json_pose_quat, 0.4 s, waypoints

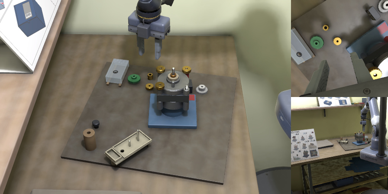R 473 -312 155, 0 0 -100, -72 69 0, 41. Camera 823 742 942, -23 -72 -65, -95 32 -2
{"arm": {"position": [0.473, -0.312, 0.155], "rotation": [0.001, 0.394, -0.919, -0.002], "gripper": 0.041}}

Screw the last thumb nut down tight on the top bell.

{"arm": {"position": [0.471, -0.317, 0.115], "rotation": [0.003, 0.547, -0.837, 0.001]}}
